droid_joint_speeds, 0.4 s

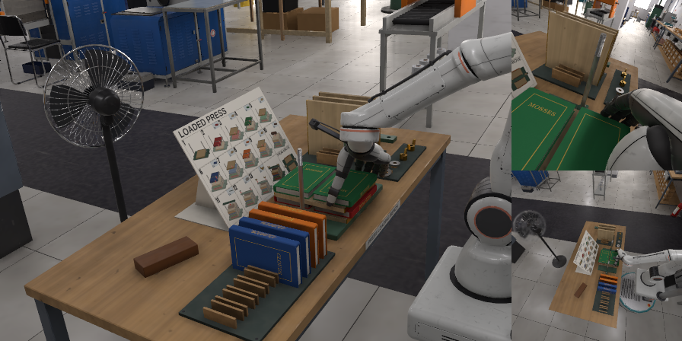R joints -4 -15 140 -70 62 115, 465 -119 77, 31 -3 -95, 1 -100 4, 136, tips 22 -29 168, 30 162 169, 6 162 170, -18 162 165, -40 152 143. Torso joints 425. Base. Camera -136 1120 762, 53 -74 -41, -83 -56 -8

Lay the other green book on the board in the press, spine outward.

[0.01, 0.01, 0.01, -0.01, -0.02, 0.02, 0.00, 0.005, -0.080, -0.021, 0.002, 0.054, -0.017, -0.002, 0.034, -0.008, -0.002, 0.018, -0.006, 0.000, 0.003, -0.001, 0.000, 0.000, 0.000, 0.000]
